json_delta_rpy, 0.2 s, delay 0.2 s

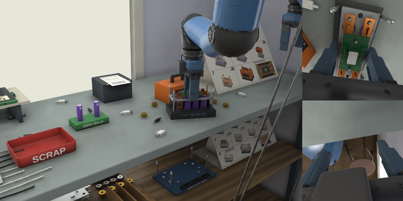R 351 -443 189, 0 0 -100, 0 -100 0, 94. L 418 19 70, 0 0 -100, -87 48 0, 54. Base. Camera -272 706 417, 75 -56 -36, -60 -80 0

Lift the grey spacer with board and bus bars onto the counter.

{"left": {"position": {"x": 0.4, "y": -0.2, "z": 8.4}, "grip": 0.48}}
